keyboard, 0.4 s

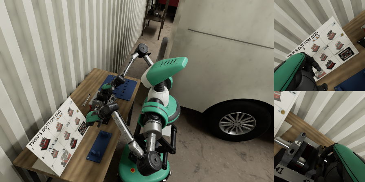R -119 937 1029, 1 100 -2, -95 1 31, 1, tips 16 35 106, 20 57 108, 7 45 62, -10 42 56, -22 42 51. L -140 830 646, 0 100 -1, 97 -1 -24, 22, tips 15 -21 124, 15 -72 125, 6 -43 74, -10 -40 66, -21 -39 60. Base. Camera 1112, 9 63 77, 99 -14 0

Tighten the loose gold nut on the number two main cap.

R> d2 e51 j1 x1
